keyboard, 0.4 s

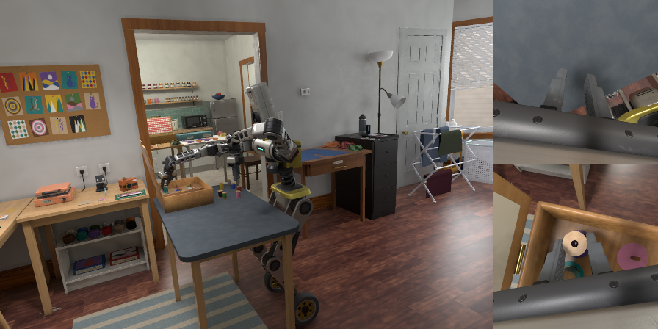R -602 530 1956, -41 85 34, 65 0 76, 29. L -84 404 1544, 0 100 0, 36 0 93, 26. Base. Camera 1416, -2 21 98, 100 7 0

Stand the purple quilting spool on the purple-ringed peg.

R> f1 z15
